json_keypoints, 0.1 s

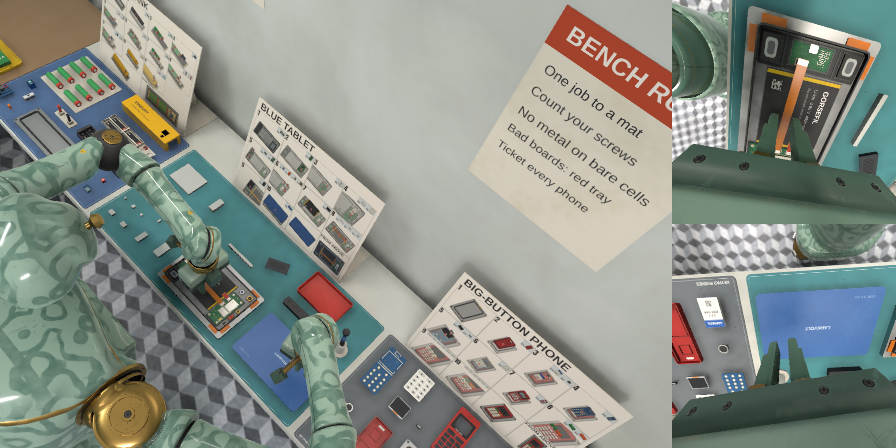R 404 -324 86, 0 0 -100, -16 99 0, 13. L 394 -2 34, 0 0 -100, 100 -1 0, 18. Base. Camera 57 -499 1282, 48 27 -84, 68 -72 15
{"right": {"points": [404.7, -324.5, 205.8, 407.1, -340.7, 85.8, 401.6, -307.9, 85.8]}, "left": {"points": [394.1, -2.1, 154.4, 413.0, -2.5, 34.5, 375.5, -2.1, 34.4]}, "base": [0.0, 0.0, 0.000]}

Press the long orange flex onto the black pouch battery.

{"right": {"points": [404.5, -324.0, 205.6, 406.9, -340.4, 85.6, 401.4, -307.5, 85.6]}, "left": {"points": [404.0, 41.7, 154.0, 422.9, 41.6, 34.1, 385.3, 42.0, 34.0]}, "base": [0.0, -0.1, 0.000]}
